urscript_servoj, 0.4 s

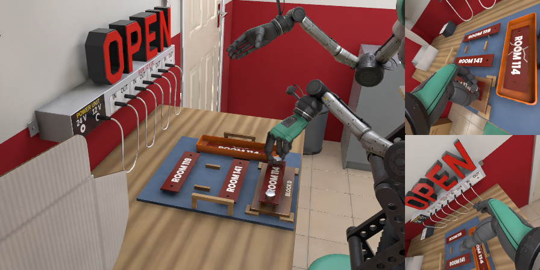R joints 19 23 1 110 48 -69 71, 557 -177 317, 29 87 -39, 86 -42 -31, 96, tips 15 -12 123, 21 106 124, 4 106 125, -13 107 122, -28 104 102. L joints 13 13 -48 106 -21 -103 83, 392 72 66, 0 1 -100, -76 -65 0, 18, tips 15 -31 124, 23 -64 125, 6 -65 125, -10 -40 60, -20 -39 54. Torso joints 365. Base. Camera 360 1084 633, 23 -86 -45, -96 -26 2
servoj([0.3299, 0.4008, 0.0166, 1.9238, 0.8337, -1.2109, 1.2442]) # right
rq_move(0) # right
set_thumb([0.015, -0.012, 0.123]) # right
set_index([0.021, 0.106, 0.124]) # right
set_middle([0.004, 0.106, 0.125]) # right
set_ring([-0.013, 0.107, 0.122]) # right
set_little([-0.028, 0.104, 0.102]) # right
servoj([0.2238, 0.2221, -0.8409, 1.8586, -0.3637, -1.7914, 1.4483]) # left
rq_move(208) # left
set_thumb([0.015, -0.031, 0.124]) # left
set_index([0.023, -0.064, 0.125]) # left
set_middle([0.006, -0.065, 0.125]) # left
set_ring([-0.010, -0.040, 0.060]) # left
set_little([-0.020, -0.039, 0.054]) # left
set_torso([0.365])
set_base([0.000, 0.000, 0.0000])

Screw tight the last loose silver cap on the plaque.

servoj([0.3331, 0.4011, 0.0162, 1.9218, 0.8341, -1.2121, 1.2446]) # right
servoj([0.2562, 0.5814, -0.8805, 2.0404, 0.0402, -1.2915, 0.9190]) # left
rq_move(248) # left
set_thumb([0.016, -0.042, 0.120]) # left
set_index([0.023, -0.059, 0.123]) # left
set_middle([0.006, -0.059, 0.123]) # left
set_ring([-0.010, -0.040, 0.058]) # left
set_little([-0.021, -0.040, 0.053]) # left
